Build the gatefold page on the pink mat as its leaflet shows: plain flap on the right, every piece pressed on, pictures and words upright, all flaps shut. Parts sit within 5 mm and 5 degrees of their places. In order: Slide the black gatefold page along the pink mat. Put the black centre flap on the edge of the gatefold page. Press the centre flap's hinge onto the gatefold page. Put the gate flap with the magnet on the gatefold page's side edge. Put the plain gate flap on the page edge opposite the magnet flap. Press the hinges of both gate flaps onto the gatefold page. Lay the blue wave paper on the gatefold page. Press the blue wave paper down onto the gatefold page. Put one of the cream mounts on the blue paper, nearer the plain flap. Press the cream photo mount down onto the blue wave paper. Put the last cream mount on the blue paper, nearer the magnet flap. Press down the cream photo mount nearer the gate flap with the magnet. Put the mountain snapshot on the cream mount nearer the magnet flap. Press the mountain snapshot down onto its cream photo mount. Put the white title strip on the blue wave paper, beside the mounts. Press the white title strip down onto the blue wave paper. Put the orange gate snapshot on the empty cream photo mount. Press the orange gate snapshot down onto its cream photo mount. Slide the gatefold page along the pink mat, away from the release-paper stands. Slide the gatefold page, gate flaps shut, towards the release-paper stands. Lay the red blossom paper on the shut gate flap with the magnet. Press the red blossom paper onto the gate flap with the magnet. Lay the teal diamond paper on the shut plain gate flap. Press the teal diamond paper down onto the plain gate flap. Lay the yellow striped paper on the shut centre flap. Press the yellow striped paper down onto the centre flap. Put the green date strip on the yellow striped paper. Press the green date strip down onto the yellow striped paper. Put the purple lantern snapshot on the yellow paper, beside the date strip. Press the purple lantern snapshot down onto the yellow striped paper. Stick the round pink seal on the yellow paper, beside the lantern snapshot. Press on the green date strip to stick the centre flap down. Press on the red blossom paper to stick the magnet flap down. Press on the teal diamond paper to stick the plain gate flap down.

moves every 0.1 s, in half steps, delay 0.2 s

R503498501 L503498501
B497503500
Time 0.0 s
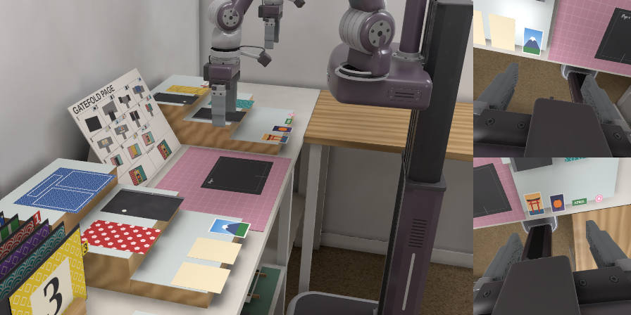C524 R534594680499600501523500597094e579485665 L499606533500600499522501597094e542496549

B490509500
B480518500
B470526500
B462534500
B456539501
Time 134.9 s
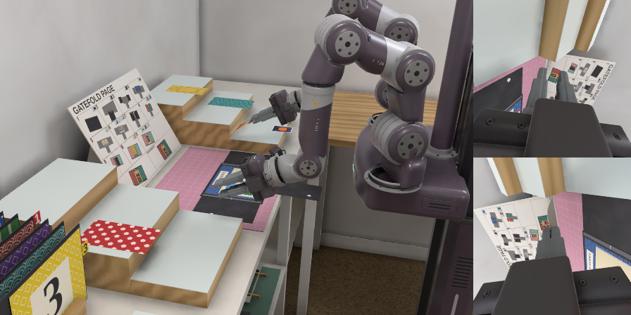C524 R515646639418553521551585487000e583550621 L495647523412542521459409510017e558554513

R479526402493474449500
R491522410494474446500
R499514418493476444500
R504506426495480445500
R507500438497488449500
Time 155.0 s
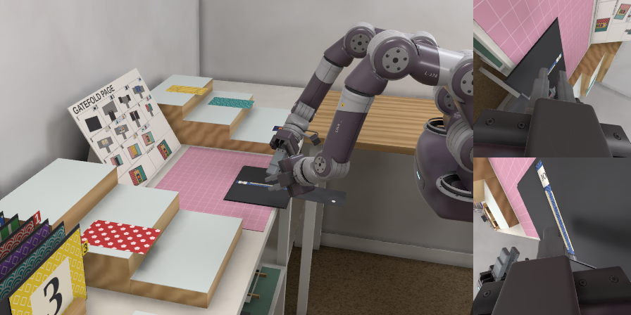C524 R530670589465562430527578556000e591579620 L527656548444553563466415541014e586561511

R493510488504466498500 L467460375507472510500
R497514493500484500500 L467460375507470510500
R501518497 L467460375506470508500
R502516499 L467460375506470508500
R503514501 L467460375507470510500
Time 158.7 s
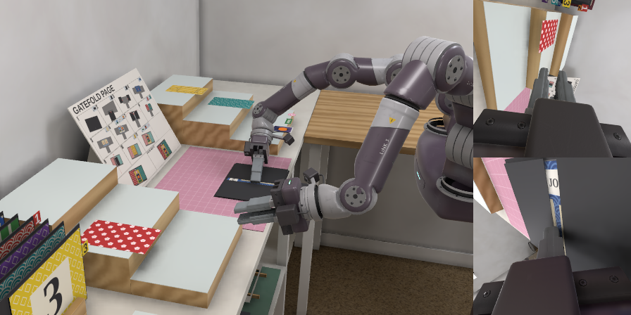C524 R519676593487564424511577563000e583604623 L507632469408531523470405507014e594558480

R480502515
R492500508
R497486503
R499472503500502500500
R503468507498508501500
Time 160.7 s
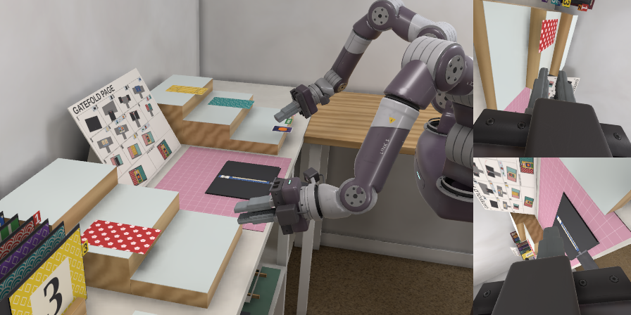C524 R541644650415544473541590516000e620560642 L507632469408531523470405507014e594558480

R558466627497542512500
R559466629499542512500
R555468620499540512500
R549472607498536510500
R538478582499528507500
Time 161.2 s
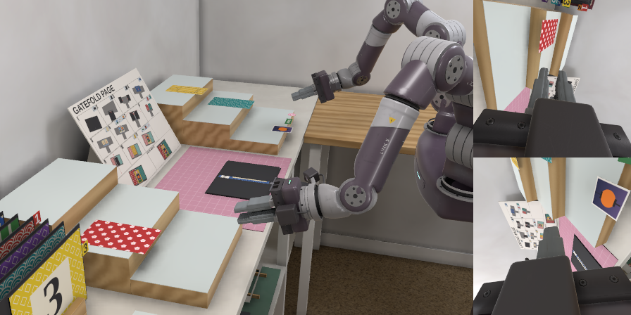C524 R557636683407535506535594499000e632558648 L507632470408531523470405507014e594558480

R523484553500518504500
R511490526
R505494511501504502500
hold
hold
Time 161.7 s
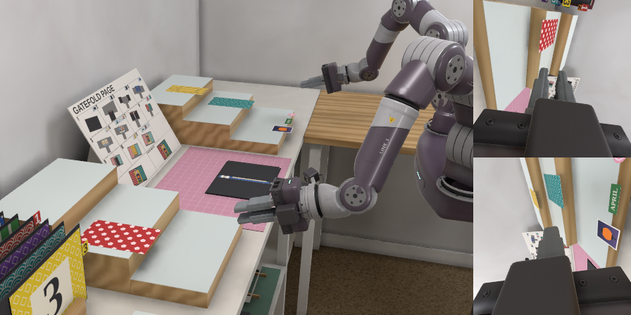C524 R564632698408531522530595493000e635558650 L507632470408531523470405507014e594558480

hold
hold
B504500500
B515500500
B530500500
B544501500
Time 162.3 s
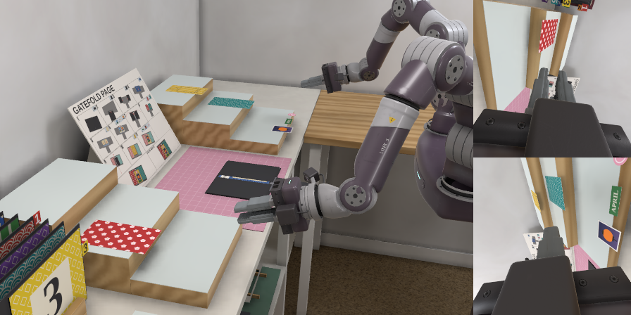C524 R563632698408531523530595493000e633558651 L507631470408531523470405507014e592558480

B553501501
B556500501
B552500501
B542500500
B529501500
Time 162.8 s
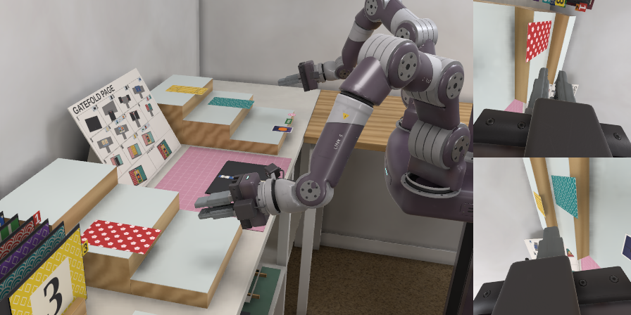C524 R538632704408531522530595493000e608558657 L482632475408531523470405507014e567558486

B512500500
hold
hold
hold
hold
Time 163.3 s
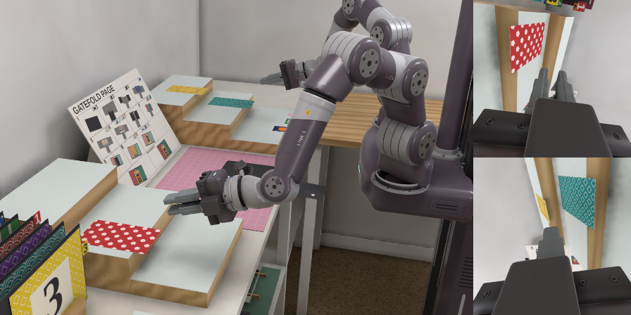C524 R530632706407531522530595493000e601557658 L474631477408531523470405507014e560558488

hold
hold
hold
hold
R502498499
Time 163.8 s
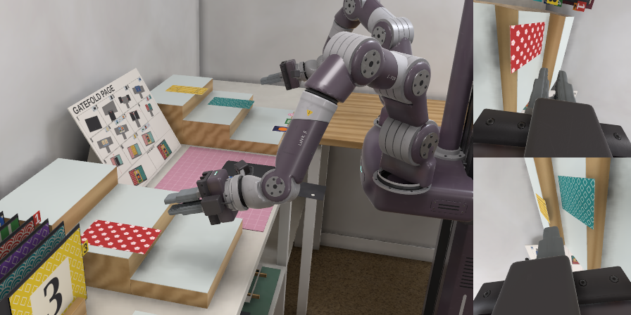C524 R529632706408531522530595493000e601558658 L473632477408531523470405507014e560558488

hold
L500508500500500500518
L496526502501500502500
L491552504
L483582505502502504500
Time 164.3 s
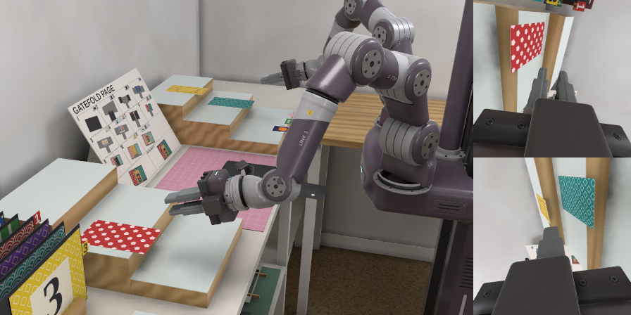C524 R529632706408531522530595493000e601558658 L473633477408531523470405507032e559560487

L475588509
L467576510500500504500
L464546512
L465520511
L473504508
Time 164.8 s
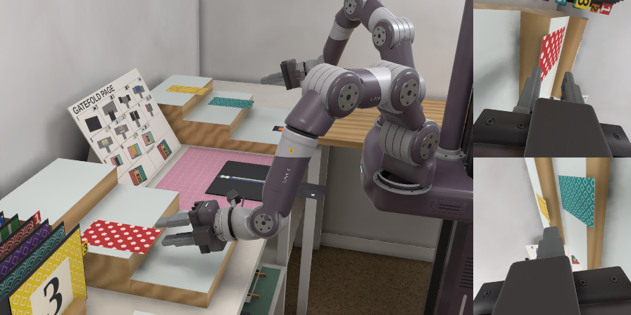C524 R529632706408531522530595493000e601558658 L466652480407528524473404507032e548577484

L485500505
L492498501
hold
hold
hold
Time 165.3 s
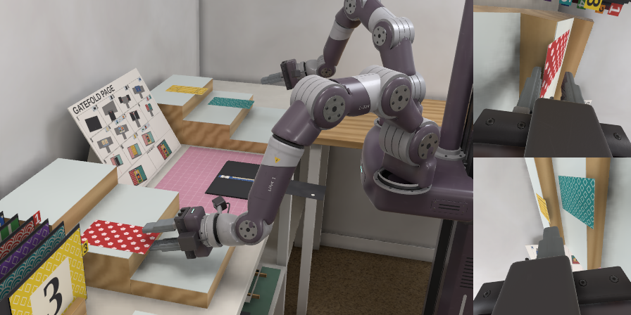C524 R529632706408531522530595493000e601558658 L460654481407528524473404507032e545579485

hold
hold
hold
L501498497
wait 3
L503498501500500500468
hold
hold
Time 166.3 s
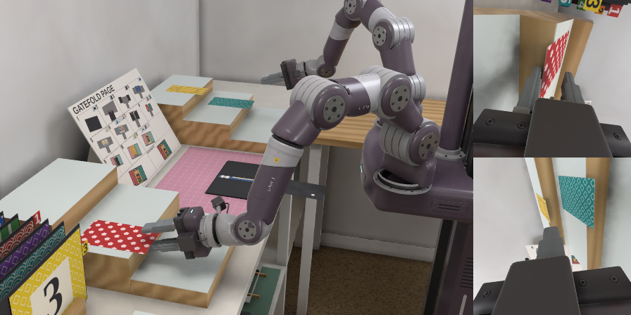C524 R529632706408531522530595493000e601558658 L460654481407528524473404507032e545579485

hold
L500494500
L498490501
L494480501
L488468503
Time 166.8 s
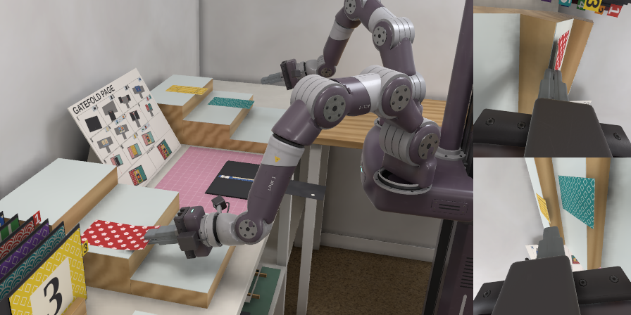C524 R529632706408531522530595493000e601558658 L460653481407528523473404507000e545578485

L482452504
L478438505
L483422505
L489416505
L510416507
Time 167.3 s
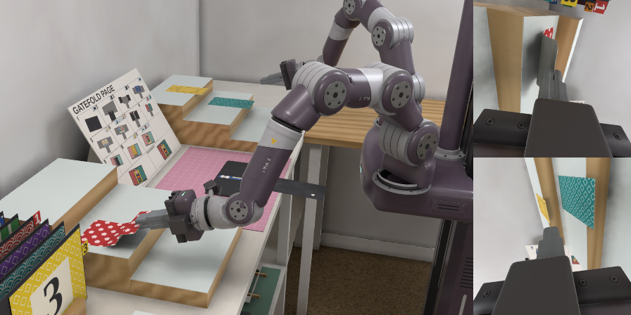C524 R529632706408531522530595493000e601557658 L455641482407529523472404507000e547570489

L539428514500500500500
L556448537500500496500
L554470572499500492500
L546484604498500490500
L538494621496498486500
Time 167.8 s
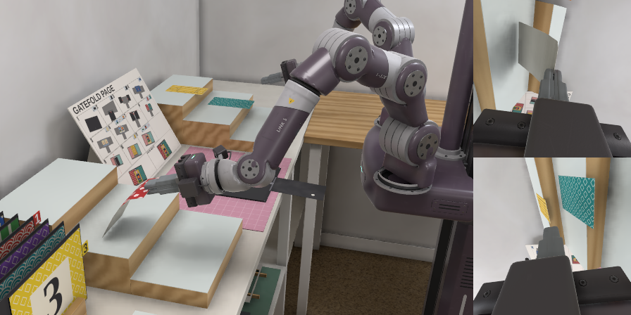C524 R529632706408531522530595493000e601558658 L463625490408531523470405507000e558555497

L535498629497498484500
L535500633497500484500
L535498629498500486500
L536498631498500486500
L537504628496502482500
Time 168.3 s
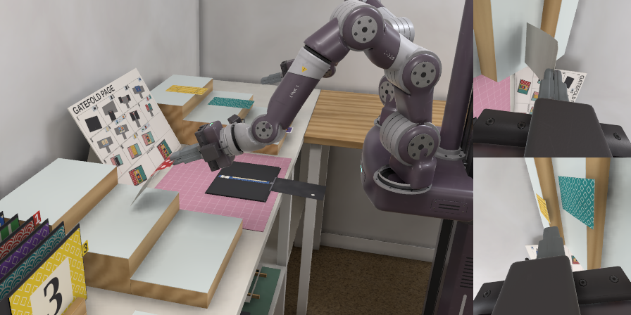C524 R529632706408531522530595493000e601558658 L472624523412542519459409509000e567546516

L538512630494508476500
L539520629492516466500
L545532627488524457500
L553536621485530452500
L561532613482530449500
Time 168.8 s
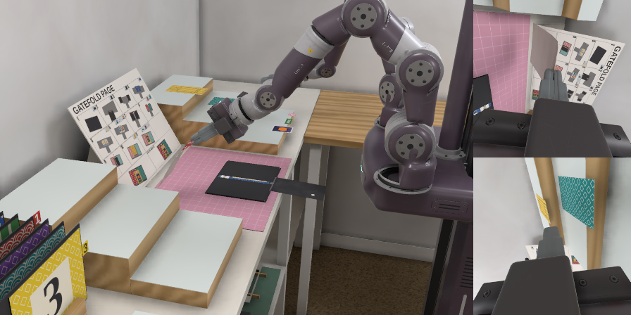C524 R529632706408531522530595493000e601558658 L481629557427564522439424520000e571543529

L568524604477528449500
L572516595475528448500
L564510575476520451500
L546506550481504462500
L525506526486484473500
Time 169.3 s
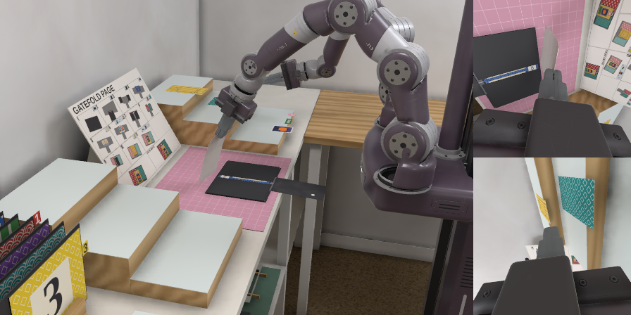C524 R529632706408531522530595493000e601557658 L497635583468593519420463547000e567546541

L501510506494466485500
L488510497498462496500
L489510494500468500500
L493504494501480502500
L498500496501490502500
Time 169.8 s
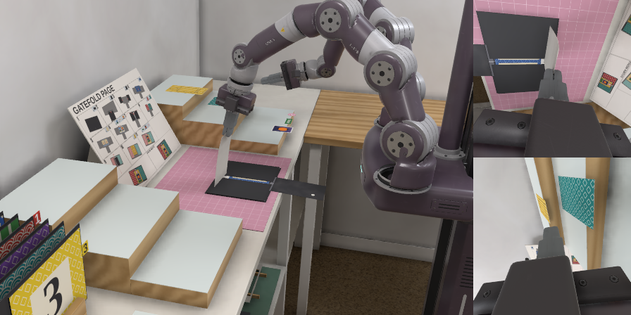C524 R529632706408531522530595493000e601557658 L498637586477597507407476527000e562550547

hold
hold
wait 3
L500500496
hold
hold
